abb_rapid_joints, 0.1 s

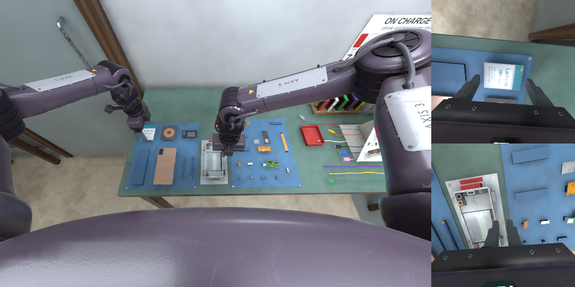R joints 94 15 -121 99 -60 -1 -5, 421 -45 51, 0 0 -100, -5 -100 0, 15. L joints 83 42 -108 70 -67 2 30, 552 308 37, 0 0 -100, 100 1 0, 89. Torso joints 772. Base. Head 0 60. Camera 124 2 662, 49 0 -87, 0 -100 0
T_ROB_R: MoveAbsJ [94.3,15.3,-121.2,98.9,-59.6,-0.9,-5.0], vmax, fine, tool0;
T_ROB_R: g_MoveTo 15.1;
T_ROB_L: MoveAbsJ [82.9,41.6,-107.7,69.5,-67.1,2.3,30.0], vmax, fine, tool0;
T_ROB_L: g_MoveTo 88.8;
Set_torso [771.6];
Set_base [0.0,0.0,0.0];
Set_head [-0.1,60.1];

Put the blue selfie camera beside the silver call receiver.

T_ROB_R: MoveAbsJ [94.8,23.1,-122.8,109.2,-59.4,-6.0,-2.0], vmax, fine, tool0;
T_ROB_L: MoveAbsJ [82.9,41.6,-107.7,69.4,-67.0,2.4,29.9], vmax, fine, tool0;
Set_base [0.0,-0.1,0.0];
